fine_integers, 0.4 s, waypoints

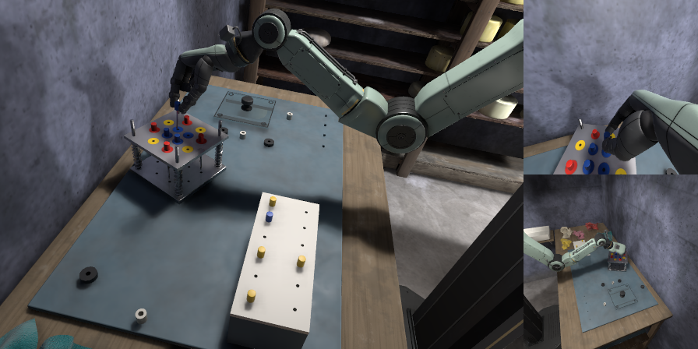R 805 -8 1071, 31 48 -82, 83 -56 -2, 0, tips 17 42 149, 22 68 150, 8 53 82, -13 50 73. Base. Camera 547 664 1493, 5 -75 -66, -98 -17 12
80513,-759,107081,-24322,-12826,-7450,0,1695,4167,14883,2202,6834,15009,826,5314,8169,-1333,5026,7255,0,0,0

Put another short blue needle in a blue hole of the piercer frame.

80758,-488,102991,-24547,-12866,-6790,0,1880,4846,14736,2283,6265,14828,826,5315,8181,-1332,5024,7265,0,0,1
